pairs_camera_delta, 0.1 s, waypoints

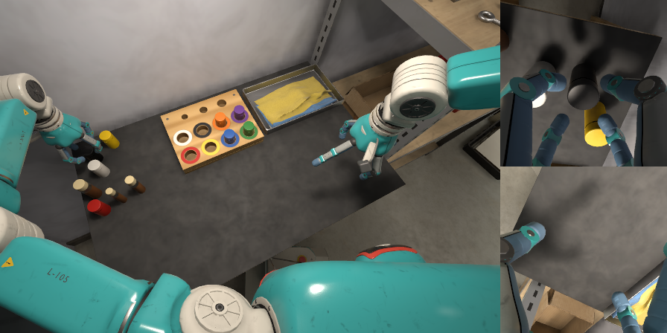R 235 -27 537, -4 40 92, -28 -88 37, 92, tips 0 -53 123, 96 0 108, 0 52 123, -96 0 109. L -444 -50 634, -3 40 92, -99 -13 2, 46, tips 0 30 123, 30 0 124, 0 -30 123, -30 0 123. Base. Camera 642, 4 -40 -91

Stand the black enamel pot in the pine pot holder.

R: position x=+0 y=+0 z=+1 grip=-1 thumb thumb_x=+0 thumb_y=+0 thumb_z=+0 index index_x=+0 index_y=+0 index_z=+0 middle middle_x=+0 middle_y=+0 middle_z=+0 ring ring_x=+0 ring_y=+0 ring_z=+0 | L: position x=+0 y=+4 z=+8 rotation rx=-0.1 ry=+0.8 rz=+1.4 grip=+1 index index_x=+0 index_y=+0 index_z=+0 middle middle_x=+0 middle_y=-1 middle_z=+0 ring ring_x=+0 ring_y=+0 ring_z=+0 | base forward=+1 left=+0 turn_left=+0.0
